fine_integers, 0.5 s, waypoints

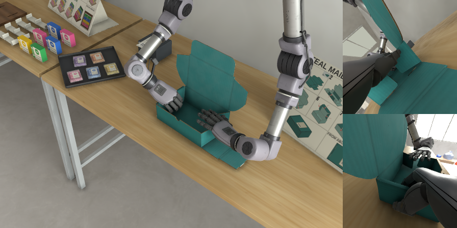R 141 -97 848, -48 3 -88, -4 100 6, 14, tips 15 32 125, 22 61 126, 5 61 125, -12 61 122, -31 63 109. L 165 134 827, 2 -56 -83, 22 81 -54, 30, tips 56 -103 74, 30 -144 97, 5 -154 102, -20 -145 98, -44 -121 87. Base. Camera 1032 788 1915, -52 -53 -67, -72 70 0
14147,-9653,84840,717,-26412,-602,1425,1471,3165,12464,2165,6064,12557,500,6116,12512,-1205,6143,12163,-3139,6288,10885,16454,13445,82735,3231,29115,-8839,3019,5650,-10338,7411,3033,-14359,9683,500,-15356,10173,-2011,-14478,9766,-4400,-12089,8710,0,0,0

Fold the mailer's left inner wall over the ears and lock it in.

13806,-10031,84205,582,-25710,-591,690,1462,3327,12428,2065,5464,12557,500,5616,12512,-1205,5643,12163,-3039,5988,10885,16398,14497,85089,3229,29174,-8719,2942,5437,-10447,7436,3025,-14395,9672,500,-15310,10123,-2009,-14450,9815,-4428,-12309,8368,-7,0,-2
